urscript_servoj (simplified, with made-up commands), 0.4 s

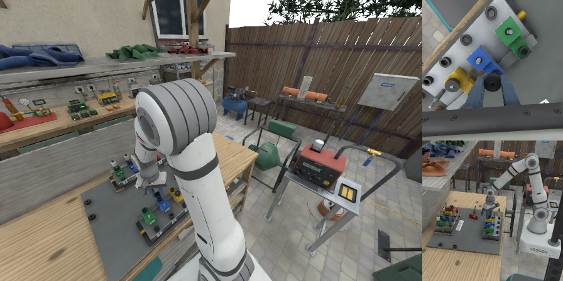R joints -9 13 127 0 40 -142, 449 64 151, 0 0 -100, 47 88 0, 26. Torso joints 540. Base. Camera -6 97 728, 65 -49 -58, -60 -80 0
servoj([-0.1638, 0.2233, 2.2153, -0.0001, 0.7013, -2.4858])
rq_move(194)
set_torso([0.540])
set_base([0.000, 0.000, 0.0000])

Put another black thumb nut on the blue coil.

servoj([-0.1584, 0.1681, 2.3272, -0.0049, 0.6444, -2.8839])
rq_move(215)
set_base([0.000, 0.000, -0.0001])
